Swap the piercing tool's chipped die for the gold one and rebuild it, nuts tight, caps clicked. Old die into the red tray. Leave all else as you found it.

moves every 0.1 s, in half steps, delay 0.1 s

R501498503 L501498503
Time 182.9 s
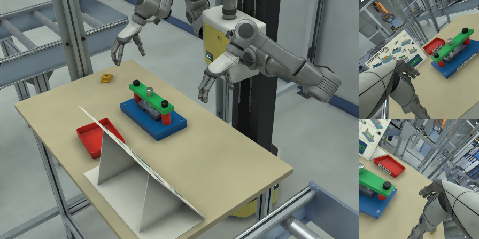C536 R441705639500600500414500449104t509490633i525612635m507613635r489613631e499615724 L524702563500600500586500551104t509510633i525388635m507387635r489387631e618702566

hold
Lr499511501
Lr499545493
Li501500500r500563468
Lr501551444
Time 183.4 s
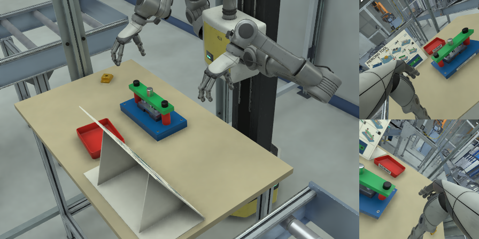C536 R441705639500600500414500449104t509490633i525612635m507613635r489613631e499615724 L524702563500600500586500551104t509510633i525388635m507387635r487435621e618702566

Lr502522451
hold
Lr500500492
Lr500500498
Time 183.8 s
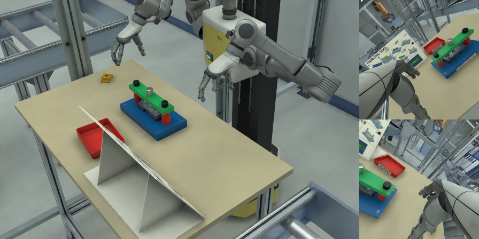C536 R441705639500600500414500449104t509490633i525612635m507613635r489613631e499615724 L524702563500600500586500551104t509510633i526388635m507387635r489457573e618702566

hold
Rr500489501
Rr499455493
Ri501500500r499437468
Rr500449443
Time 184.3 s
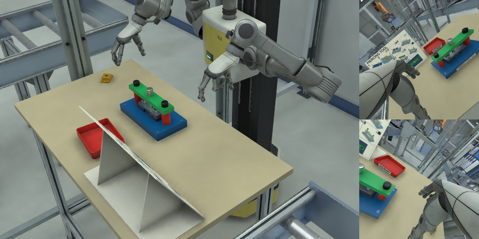C536 R441705639500600500414500449104t509490633i525612635m507613635r488594632e499615724 L524702563500600500586500551104t509510633i526388635m507387635r489457571e618702566

Rr500478451
hold
Rr501500493
Rt500502501i500499500r501500498 Lt500498501i500501500
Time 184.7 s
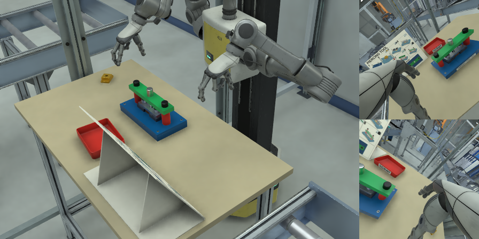C536 R441705639500600500414500449104t509490633i526612635m507613635r488543573e499615724 L524702563500600500586500551104t509510633i526388635m507387635r489457571e618702566

R500486504t501506501i500496501m500496500 L500486504t501494501i500504501m500504500
R500468504t501509501i500493500m500493500e468498526 L500466504t501491501i500507501m500507500
R500466504t502510500i500491500m500490500e463500528 L500464504t502490500i500510500m500510500
Ri500490500m500490500e477502515 Li500510500m500510500
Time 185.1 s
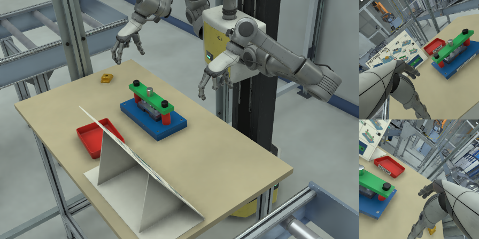C536 R441703639500600500414500449097t509495634i526607636m507609635r489543571e497615727 L524699563500600500586500551098t509505634i526392636m506391635r489457571e617700567

R501496503i500490500m500489500 L501494503i500509499m500511500
Rt500502499i500490500m500489500 Lt500498499i500509500m500511500
Rt501506500i500490500m500489500 Lt501494500i500510500m500511500
Rt501509500i500490500m500490500 Lt501491500i500511500m500510500
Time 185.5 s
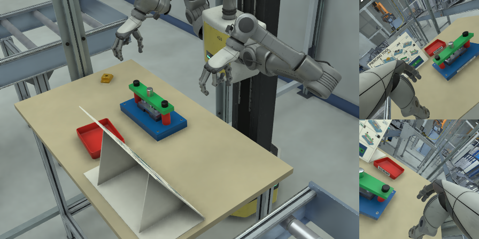C536 R441700639500600500414500449075t511503634i526594636m506595635r489543571e494615729 L524697563500600500586500551076t511497634i526406635m506405635r489457571e617698567

Rt502510500i500489500m500490500 Lt502490500i500511500m500510500
R500498506t502510500i500495500m500490500 L500496506t502490500i500506500
Rt502511500i500495500m500495500 L502496507t502489500i500505500m500505500
Rt500502500i500498500m500499500 Lt500498500i500502500m500501500
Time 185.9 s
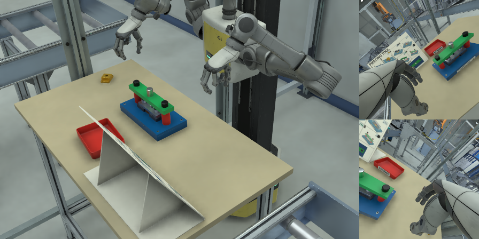C536 R441700640500600500414500449051t513514634i526582636m506581635r489543571e494615730 L524697563500600500586500551052t513486634i526418636m506418635r489457571e617698567

Rt501514498i499489498m500492498r500500498 Lt501486498i499510499m500509498r500500498
Rt500501500i500498500m500498500r501500500 Lt500499500i500502500m500502500r501500500
Rt500502500r500500501 Lt500498500
Rt500499501r500500501 Lt500501501r500500501
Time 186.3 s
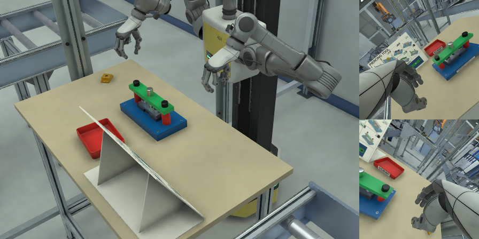C536 R441700640500600500414500449035t514524634i525575635m506576635r490543571e494615730 L524696563500600500586500551036t514476634i525425635m506424635r490457571e617698567

B499504500
Rt500501500 Lt500499500 B497512500
B495523500
R507496498 B493533500
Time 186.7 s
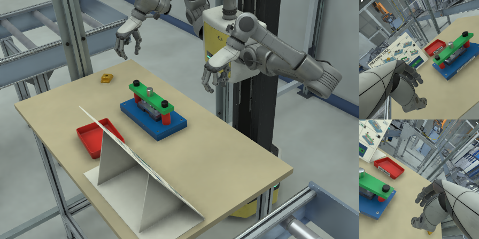C536 R441700639500600500414500449037t514524634i526578636m506577635r489543571e495615728 L525696562500600500586500551038t514476634i526423635m506422635r489457571e619698566

B491542501
B489550501
B488556500
B487561500
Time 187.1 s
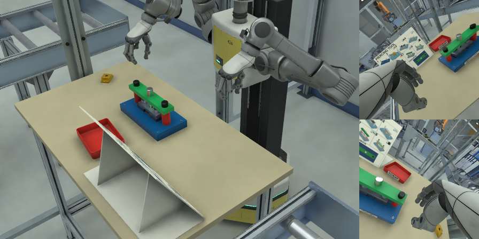C536 R454700626500600500414500449037t514524634i526578636m506577635r489543571e507615716 L537696549500600500586500551038t514476634i526423635m506422635r489457571e630698553

B486564501
B485565501
B486564501
B486562500
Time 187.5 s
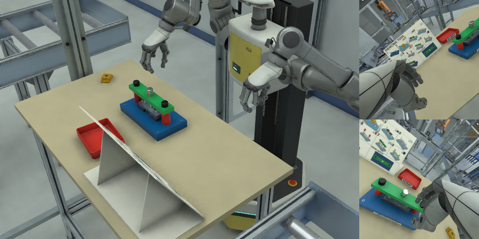C536 R472700606500600500414500449037t514524634i526578636m506577635r489543571e525615696 L556697529500600500586500551038t514476634i526423635m506422635r489457571e649698534

B487558500
B489552500
B491544501
B492535501
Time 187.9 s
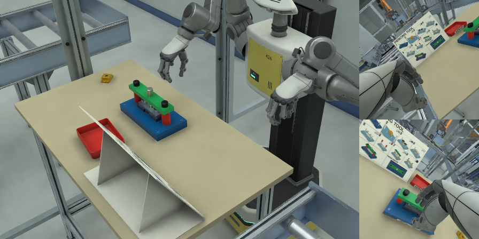C536 R489700588500600500414500449037t514524634i526578636m506577635r489543571e542615678 L573697511500600500586500551038t514476634i526423635m506422635r489457571e666697516

B494525501
B497515500
hold
hold
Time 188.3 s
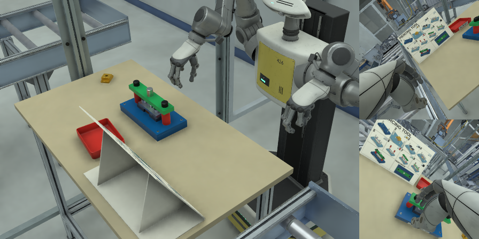C536 R497700579500600500414500449037t514524634i526578636m506577635r489543571e550615670 L581696503500600500586500551038t514476634i526423635m506422635r489457571e674697507

hold
hold
hold
R502496501 L502496501
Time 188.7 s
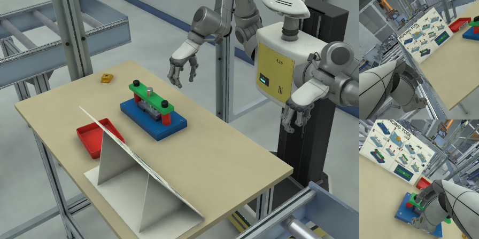C536 R497700579500600500414500449037t514524634i526578636m506577635r489543571e550615670 L581696503500600500586500551038t514476634i526423635m506422635r489457571e674698507

R499492504e497494497 L500490504e500490500
R500480506e497482497 L500478506e500482500
R500468504e500470496 L500468504e500472500
R503458503e498462495 L501458503e500462500
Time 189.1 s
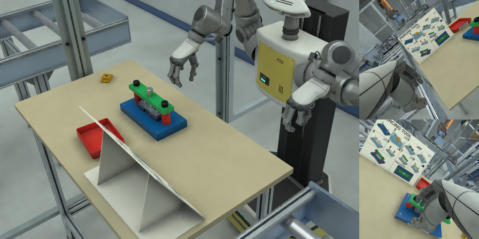C536 R497698579500600500414500449037t514524634i526578636m506577635r489543571e550613670 L581695503500600500586500551038t514476634i526423635m506422635r489457571e674696507

R501450503e496458499 L501450503e500452500
R501444503e493456502 L501444503e499446502
R500446504e494458500 L500444504e499448502
R500452504e497458497 L500450504e500454500
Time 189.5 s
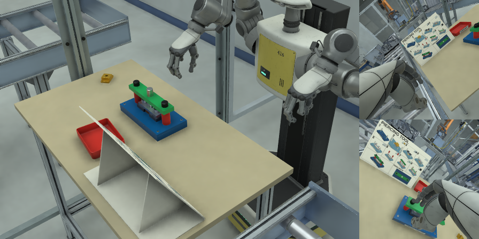C536 R497688579500600500414500449037t514524634i526578636m506577635r489543571e549604670 L581685503500600500586500551038t514476634i526423635m506422635r489457571e674686507

R501456503e498458495 L501454503e500458500
R501458503e498458493 L502458501e500460500
R501458503e498458495 L501458503e500460500
R500454504e497458497 L500454504e500458500
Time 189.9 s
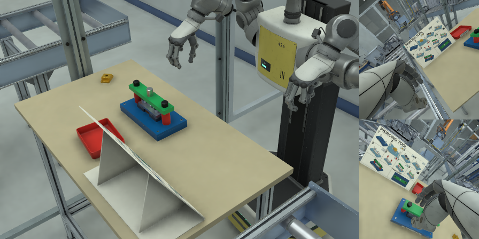C536 R497679579500600500414500449037t514524634i526578636m506577635r489543571e549595671 L581675503500600500586500551038t514476634i526423635m506422635r489457571e674677507

R500456504e498458495 L500454504e500458500
R500456504e498458495 L500456504e500458500
R501456503e498458495 L501456503e500458500
R501454503e498458495 L501454503e500456500
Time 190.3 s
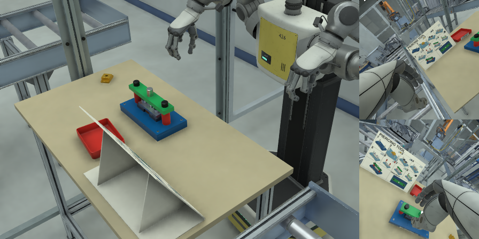C536 R497670579500600500414500449037t514524634i526578636m506577635r489543571e549586671 L581666503500600500586500551038t514476634i526423635m506422635r489457571e674668507

R500454504e498458495 L501452503e500456500
R500456504e498458495 L500454504e500458500
R500456504e498458495 L500456504e500458500
R501456503e498458495 L500456504e500458500
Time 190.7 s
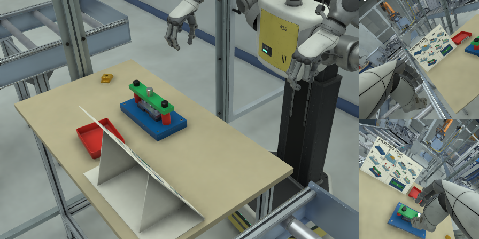C536 R497661579500600500414500449037t514524634i526578636m506577635r489543571e549577671 L581657503500600500586500551038t514476634i526423635m506422635r489457571e674659507

R501456503e498458495 L501456503e500458500
R501458503e498458493 L503458503e500460500
R500466504e502458490 L503464503e501466498
R500476504e502468490 L500474504e501474498
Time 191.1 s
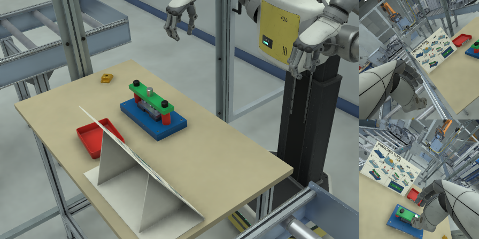C536 R497652579500600500414500449037t514524634i526578636m506577635r489543571e549568670 L581648503500600500586500551038t514476634i526423635m506422635r489457571e674650507

R500486504e501484492 L500486504
R501494503e498498495
hold
hold
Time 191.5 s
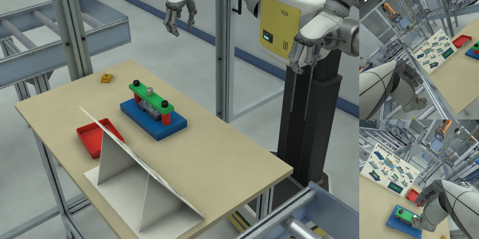C536 R497649579500600500414500449037t514524634i526578636m506577635r489543571e550563669 L581645503500600500586500551038t514476634i526423635m506422635r489457571e674647507

hold
hold
Re468506509
Re427514527
Re398526535
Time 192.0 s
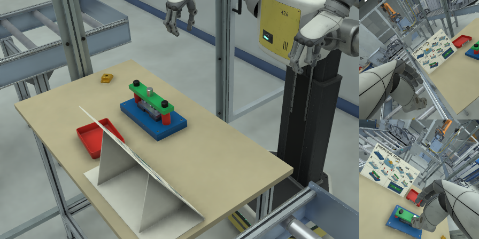C536 R497649579500600500414500449037t514524634i526578636m506577635r489543571e548564670 L581645503500600500586500551038t514476634i526423635m506422635r489457571e674647507

R498500506e388536533
Re386546528
Re389554521
Re394564514
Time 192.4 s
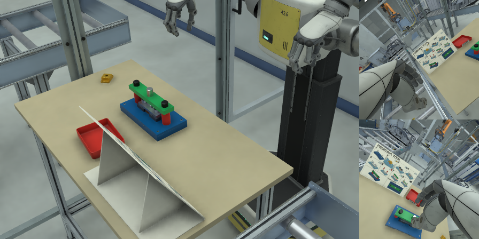C536 R497649579500600500414500449037t514524634i526578636m506577635r489543571e526570678 L580645503500600500586500551038t514476634i526423635m506422635r489457571e674647507

Re399570506
Re406576500
Re410580493
Re418584485
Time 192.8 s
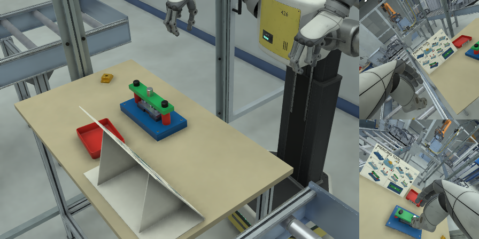C536 R497649579499600500414499449037t514524634i526578636m506577635r489543571e506584681 L581645503500600500586500551038t514476634i526423635m506422635r489457571e674647507

Re424588479
Re439582476
hold
R504500501
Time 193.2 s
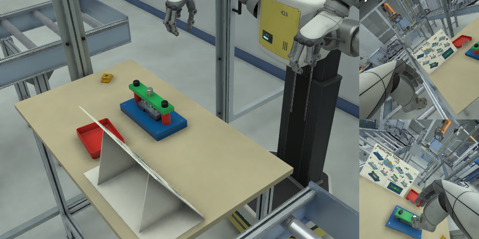C536 R497649579500600500414499449037t514524634i526578636m506577635r489543571e491601679 L581645503500600500586500551038t514476634i526423635m506422635r489457571e674647507

hold
hold
R498502506
R484516513
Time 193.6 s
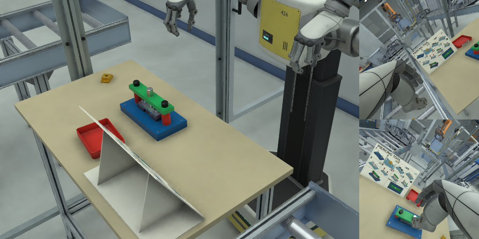C536 R497649579500600500414500449037t514524634i526578636m506577635r489543571e490602678 L581645503500600500586500551038t514476634i526423635m506422635r489457571e674647507

R468534522500498500500
R451554532500496500500
R439568541500496500500
R436574544500496500500
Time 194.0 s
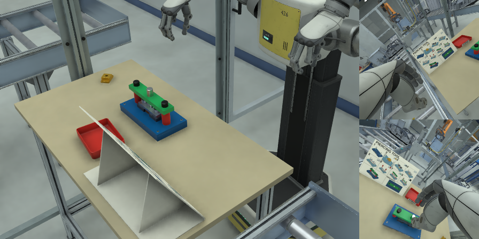C536 R491655582500600500415500448037t514524634i526578636m506577635r489543571e486607683 L581645503500600500586500551038t514476634i526423635m506422635r489457571e674647507

R436572544498496499500
R436572542498496499500
R436574542500496500500
R434574543500496500500 L501498503
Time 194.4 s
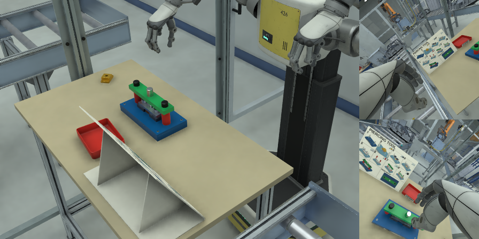C536 R477671591500600500416500445037t514524634i526578636m506577635r489543571e480618694 L581645503500600500586500551038t514476634i526423635m506422635r489457571e674647507

R434574543
R434574543499496502500
R434574543499496502500e491546544
R436572542498496499500e495542541
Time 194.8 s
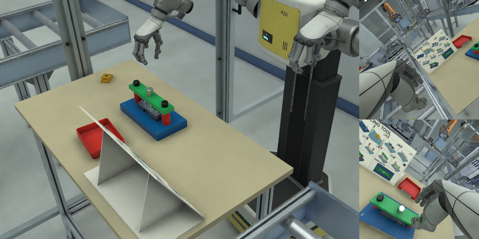C536 R464687599500600500418500443037t514524634i526578636m506577635r489543571e476630704 L581645503500600500586500551038t514476634i526423635m506422635r489457571e674647507

R439570541498496499500
R445560536
R459546529499498502500
R478524517
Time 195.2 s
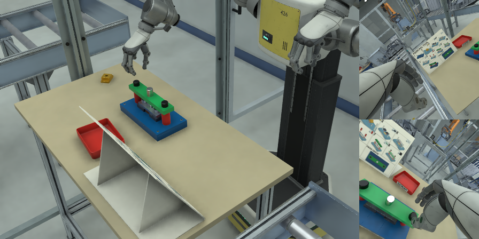C536 R451701607501600500420500441037t514524634i526578636m506577635r489543571e475638712 L581645503500600500586500551038t514476634i526423635m506422635r489457571e674647507

R493508506
hold
hold
hold
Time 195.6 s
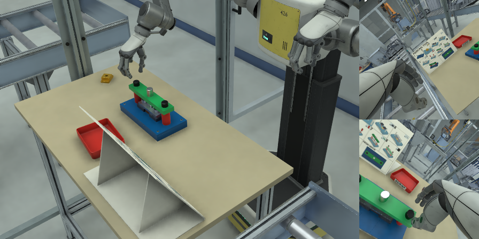C536 R448705609500600500420500440037t514524634i526578636m506577635r489543571e475640713 L581645503500600500586500551038t514476634i526423635m506422635r489457571e674647507

hold
hold
R504498501
hold
hold
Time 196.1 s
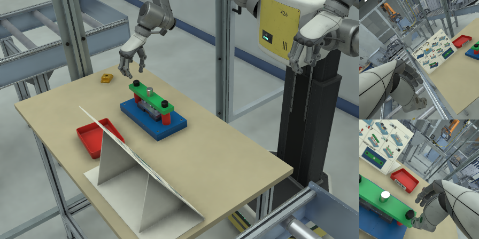C536 R448705608500600500420500440037t514524634i526578636m506577635r489543571e475640713 L581645503500600500586500551038t514476634i526423635m506422635r489457571e674647507

hold
L501498503
L501502498502498501500
L497510490505494504500e496516494
L492518482509492506500e489526489
L487528473513488505500e482538485
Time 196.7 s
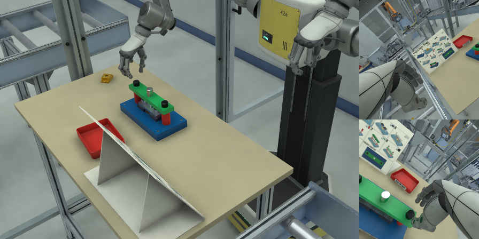C536 R448705609500600500420500440037t514524634i526578636m506577635r489543571e475640713 L580646502499600502585500553038t514476634i526423635m506422635r489457571e674649507

R499498502 L478540468519486507500e473550481
L468550466520484508500e462564476
L452560468522484509500e453572473
L433568478523486507500e434578472
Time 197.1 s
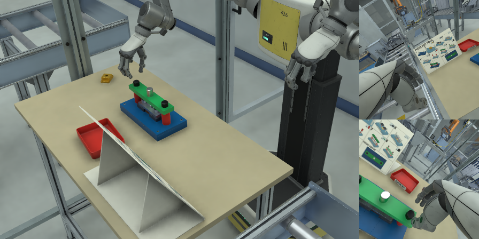C536 R448705608500600500420500440037t514524634i526578636m506577635r489543571e475641713 L575654496494599514580496560038t514476634i526423635m506422635r489457571e668659503

L411572491524488505500e410574471
L390576506523490502500e394574474
L369574526522492500500e373568478
L354570550517496496500e358562485
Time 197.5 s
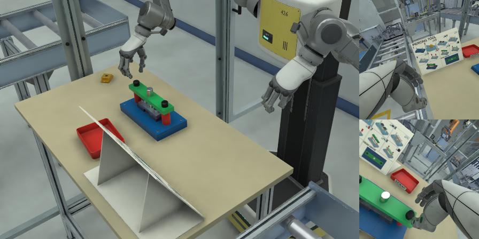C536 R448705608500600500420500440037t514524634i526578636m506577635r489543571e475640713 L557669493489594531574487566038t514476634i526423635m506422635r489457571e651674497

L342560575511500494500e341540494
L337550599505504493500
L339538620497506492500
L348526636490506494500e329490530
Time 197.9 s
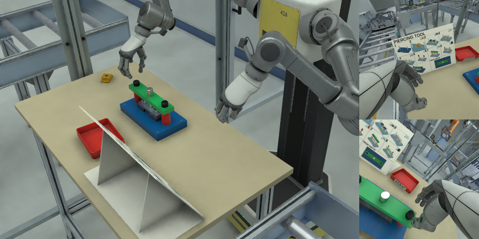C536 R448705608500600500420500440037t514524634i526578636m506577635r489543571e475640713 L525683507495591540573476564038t514476634i526423635m506422635r489457571e620683496

R503498503 L361518645483508495500e340478540
L378510648477508498500e349468550
L396504644475508499500e361458557
L415502634472508500500e383452557
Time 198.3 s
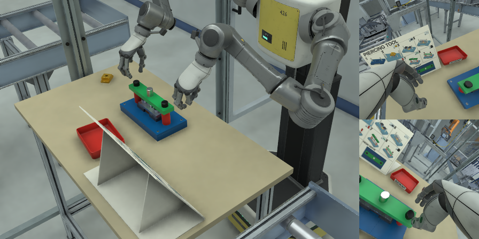C536 R448705609500600500420500440037t514524634i526578636m506577635r489543571e475640713 L496688535502595530575479562038t514476634i526423635m506422635r489457571e586678504

L434500620473508502500e399454559
L449498602474506505500e418458556
L463496584476506506500e435462550
L474496565481504505500e452470541
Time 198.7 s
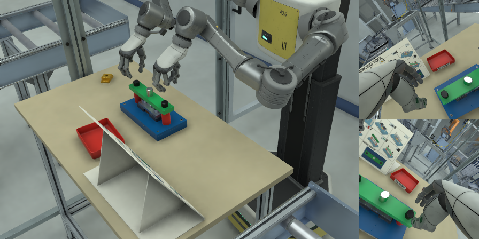C536 R448705609500600500420500440037t514524634i526578636m506577635r489543571e475640713 L481688560503599511578491561038t514476634i526423635m506422635r489457571e565668516

L485496544487504506500e467482530
L493498523494502504500e483488515
Le493498506
hold
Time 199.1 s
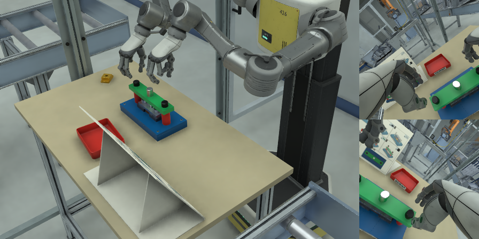C536 R448705609500600500420500440037t514524634i526578636m506577635r489543571e475640713 L477688570500600500580500560038t514476634i526423635m506422635r489457571e557663523

hold
hold
hold
hold
hold
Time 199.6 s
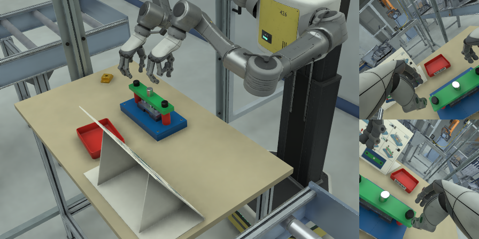C536 R448705609500600500420500440037t514524634i526578636m506577635r489543571e475640713 L477688570500600500580500560038t514476634i526423635m506422635r489457571e557663523

L506500496
L507500494
hold
hold
hold
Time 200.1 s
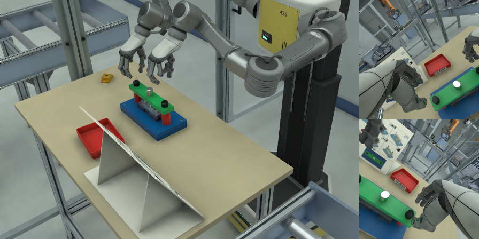C536 R448705609500600500420500440037t514524634i526578636m506577635r489543571e475640713 L477688569500600501580500560038t514476634i526423635m506422635r489457571e558663522

R503516499 L504524501498500499500e501490496
R504530500e495516491 L504552501e507496492
R504524500e495512491 L503566499e507518492
R503506499 L503566499
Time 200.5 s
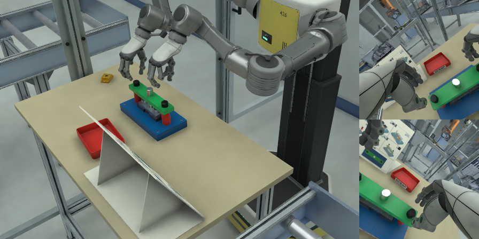C536 R448708609500600500420500440037t514524634i526578636m506577635r489543571e475642713 L477693570501600499580500560038t514476634i526423635m506422635r489457571e558662522

L504566500499500502500
L504560500
L504538500
hold
